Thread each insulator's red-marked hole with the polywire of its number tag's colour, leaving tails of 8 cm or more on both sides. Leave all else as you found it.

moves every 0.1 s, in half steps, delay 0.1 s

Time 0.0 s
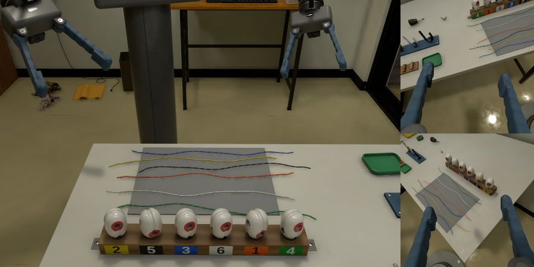C535 R446570397562560450435502424124e329544461 L572590446492561421411530533124e610510563

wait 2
R506500498501500497500
R517502496503500493500e509508492
R532504493505500489500e516514484
R547506490506500484500e522520475
R563506489508500480500e531524467
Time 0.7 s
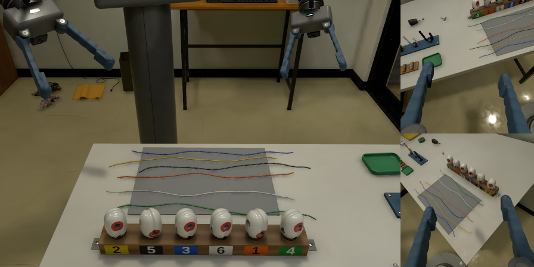C535 R449570396564559451436506424124e331546458 L572590446492561421411531533124e610510563

R580508490509498474500e541528460
R597508490511496473500e550530452
R612510495512494471500e559528444
R628510503513490469500e570524436
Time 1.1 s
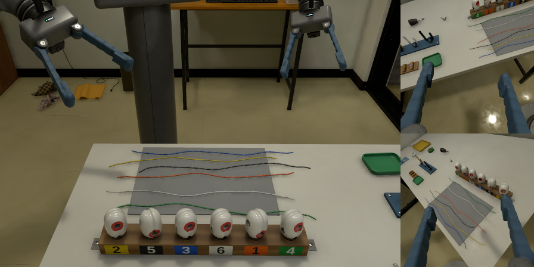C535 R460572394571553454437517424124e336550453 L572590446492561422411531533124e610510563

R640510512513488469500e580518429
R653512523513484472500e590508422
R660514534510478476500e599498419
R662518548510474479500e607484416
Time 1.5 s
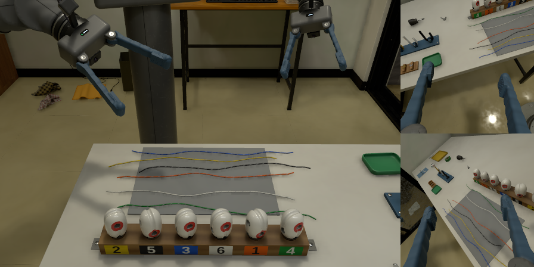C535 R485574396583543463448533422124e352553439 L572590446492561422411531533124e610510563

R658524560507470486500e613470417
R651532570505468489500e617456419
R638542576502466496500e620440424
R620552578499464503500e622426430
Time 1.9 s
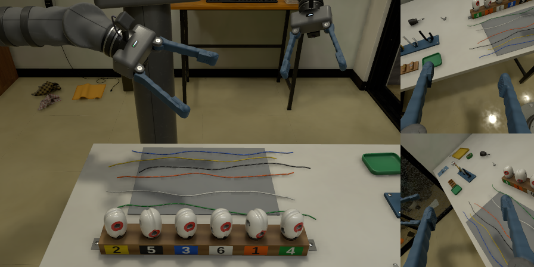C535 R507577403590537476462540417124e366550429 L572590446492562422411531533124e610510563

R600562573495462511500e620414438
R574570563491462516500e617404448
R551574550489464519500e612398458
R528576534487466523500
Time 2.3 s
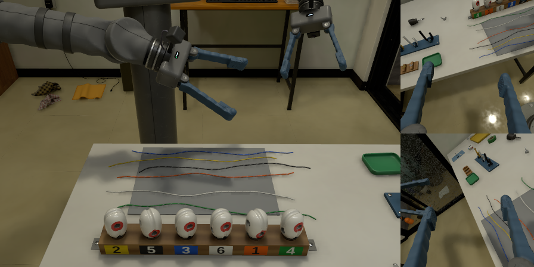C535 R527587416592540496480537409124e389535416 L572590446492562422411531533124e610510563

R508576516486468526500
R491572497486472529500
R478562481484476530500
R468552471484480530500
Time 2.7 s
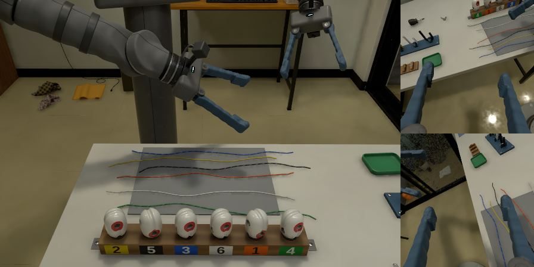C535 R529598419586550507491529405124e400524414 L572590446492561422411531533124e610510563

R464542464483484528500e565414507
R463532460486486526500e554428509
R467524462488490522500e543442510
R474516469491494518500e534456508
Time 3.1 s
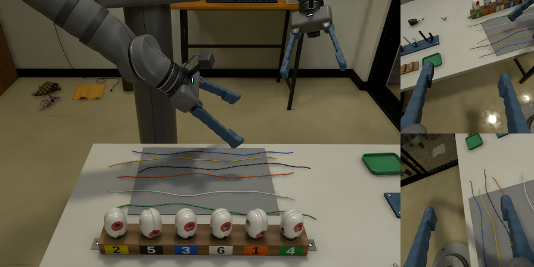C535 R523606413576565511498519402124e412508415 L572590446492561421411531533124e610510563

R481510479493496512500e524470508
hold
hold
hold
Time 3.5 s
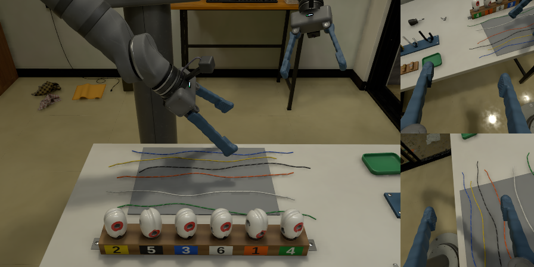C535 R520608410571569510499516401124e415504415 L572590446492561421411531533124e610510563

hold
hold
R500512500500500500460 L499498498496502505500
R500524500500500500460 L499498498492506513500
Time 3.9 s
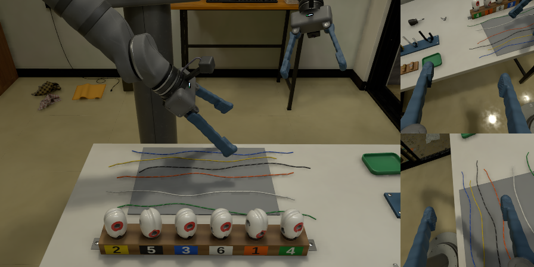C535 R520608409571570510499516401124e415504415 L572590446491561421411530533124e610510563

R500534500500500500460 L499498498487510521500
R500536500500500500460 L497498499485512527500
R499530498499500498460 L496498501487512523500
R499522498499500498460 L497500502489510519500
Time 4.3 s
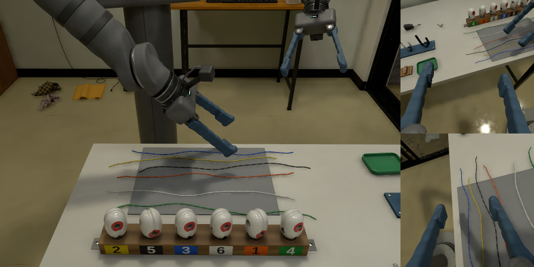C535 R520613409571570510499516401078e415508415 L572590446482554418409523535124e609510565

R499516498500500500460 L497502502493508514500
R500512500500500500473 L499500503493506512500
R500512500 L501500502495506511500
R500512500 L497500499493506512500
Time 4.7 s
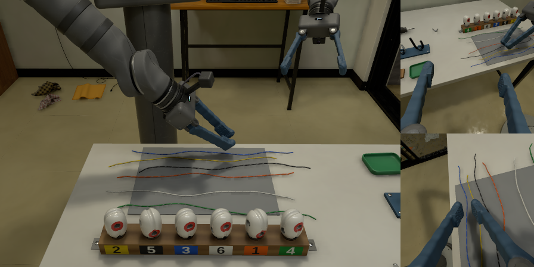C535 R520615409571570510499516401016e415511414 L572590446474549417409517538124e608514569

R502514499 L497500499493506512500
R502518499 L497500499493506512500
R502520499 L497500499492506513500
R500522500 L497500499491506516500
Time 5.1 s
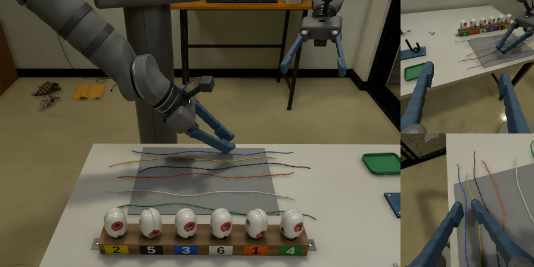C535 R520618409571570510499515401016e415513414 L571590446468544416410512541124e607521573

R500522500 L497498499491508516500
R500528500 L496496498489510519500
R500534500 L494496499487512523500e494540502
R500530500 L496496501486510522500e499524496
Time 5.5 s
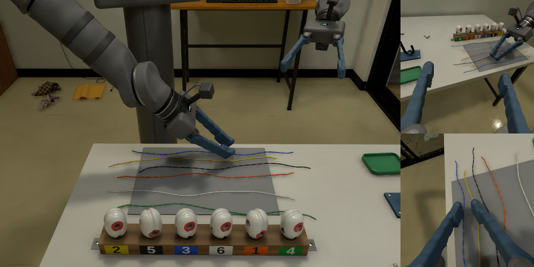C535 R520622409571570510499516401016e415517414 L571589446460537416411506545124e605528575

L497496499490508517500e504506488
L502496499492504510500e507498488
L502498499
hold
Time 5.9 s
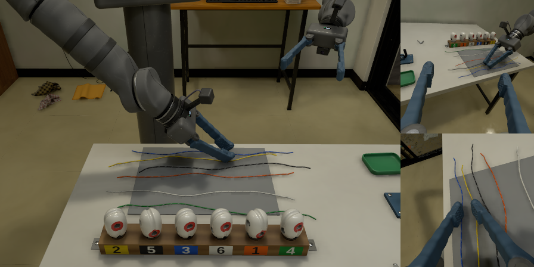C535 R520624409571569510499515401016e415520414 L571589446454528416412500548124e606531574

hold
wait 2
R516504502
R532502505
R552502509
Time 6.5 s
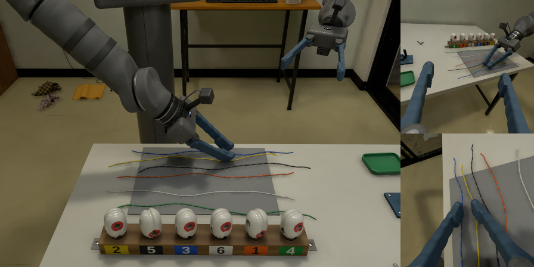C535 R520624409571570510499515401015e416520414 L570589446454527416412500548124e606531574

R566502511
R567502513
R569502514
R568504515
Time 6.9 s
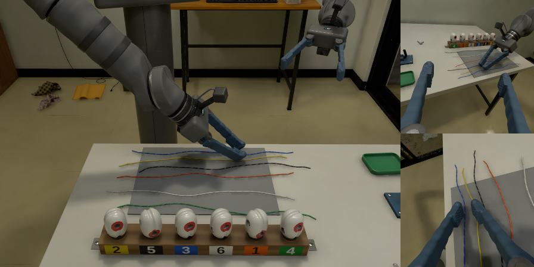C535 R529624410571570510499515401016e426520416 L570589446454527416412500548124e606531574

R568504515
R563502515
R559502513
R551496507496496498500
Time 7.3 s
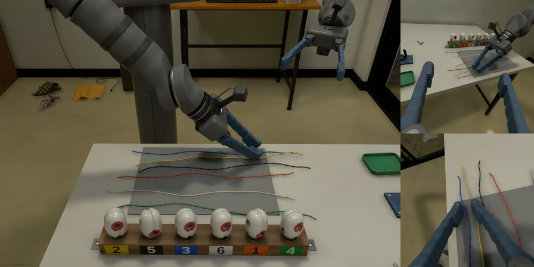C535 R539624411571570510499515401016e434521418 L570589446454527416412500548124e606531574

R539492498489492498500
R532492490479486497500
R523498484473484496500
R516512484477486498500
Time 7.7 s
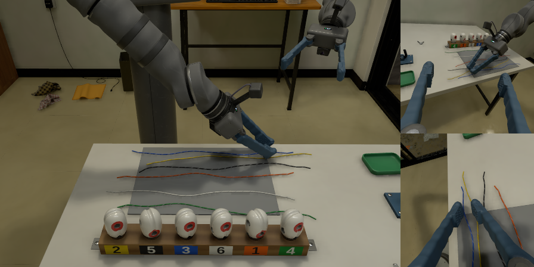C535 R545623411571570509502510401016e439521420 L571589446454527416412500548124e606531574

R510524491
R507524496493496500500
R502514496497498499500
hold
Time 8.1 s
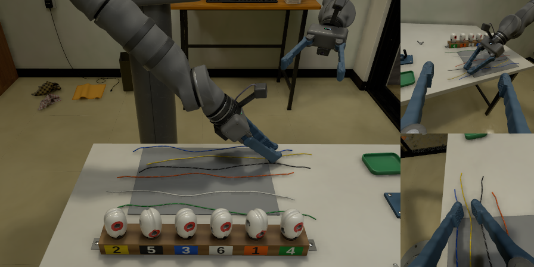C535 R547626409571570507509501400016e441523421 L570589446454527416412500548124e606531574

hold
hold
R500508500500500500492
R500508500500500500492
R500508500500500500492
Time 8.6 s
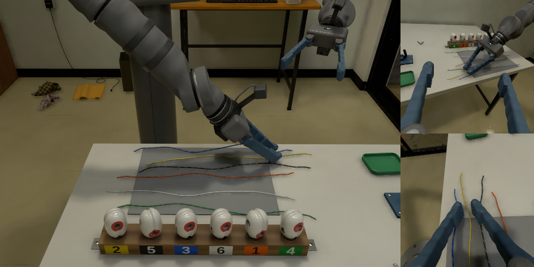C535 R547626409571570507509500400016e441524421 L570589446454527416412500548124e606531574

R501506502500500500492
hold
hold
hold
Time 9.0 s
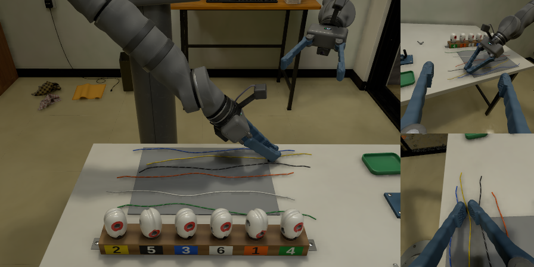C535 R547626409571570507509500400001e440524421 L570589446454527416412500548124e606531574

hold
R499500498
R499478496500502500500
R499452491500506500500
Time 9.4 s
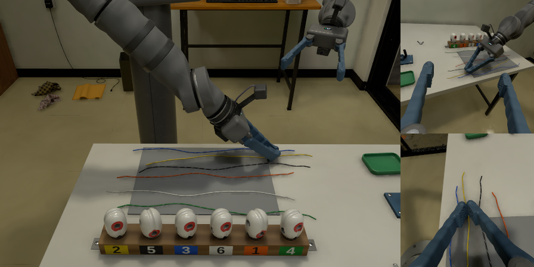C535 R547625409571570506509500400000e440524421 L571589446454527416412500548124e606531574

R501436480500518500500
R501436473500530500500
R500448471500532500500
R500460476500528500500
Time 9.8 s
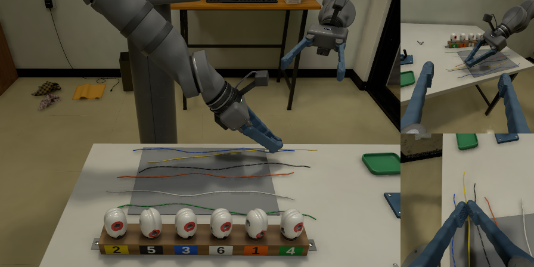C535 R547617406571570499499500400000e440516420 L571589446454527416412500548124e606531574

R499476484500518500500
R500488493500510500500
hold
hold
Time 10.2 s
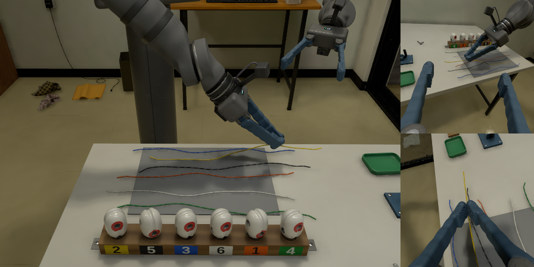C535 R547613404571570492488500401000e440510421 L571589446454527416412500548124e606531574

hold
R481496496500506500500
R456494491499512498500
R423490482498520497500e412502470
R398488477498524497500e384508464
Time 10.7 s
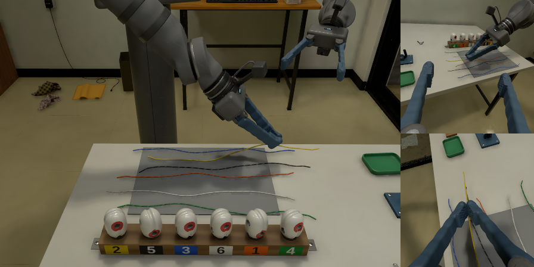C535 R544612403571570490486500401000e438510420 L571589446454527416412500548124e606531574

R380486475498528497500e367510467
R371484473499532496500e360512474
R368484473498532494500e361512483
R366484472498534494500e362514492
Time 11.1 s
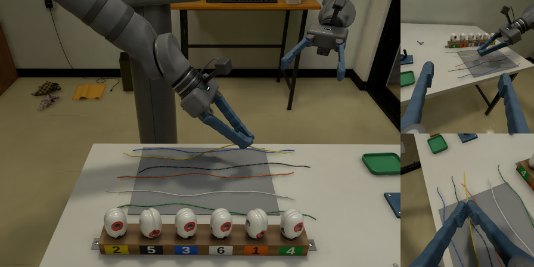C535 R526610400570568478471499404000e418511415 L571589446454527416412500548124e606531574

R366482472497534495500e365514499
R366482472498534497500
R366484472498534497500
R366484472498534497500e367524524
